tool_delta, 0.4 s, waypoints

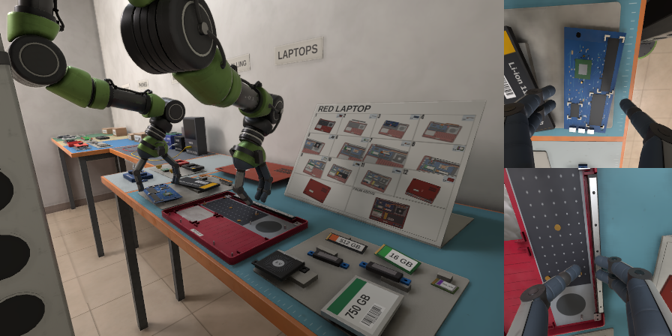R -5 250 691, 8 99 7, 77 -10 63, 20, tips 0 -19 145, 12 18 147, -12 18 147. L -313 245 859, 3 100 2, -84 4 -54, 94, tips 0 56 146, 12 -55 147, -12 -55 147. Base. Camera 1089, -1 24 97, 100 5 0

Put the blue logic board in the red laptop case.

R500500500500500500501t500499500i500500500m500500500 L502501527496501500501t500500500i500500500m500500500 B500500500
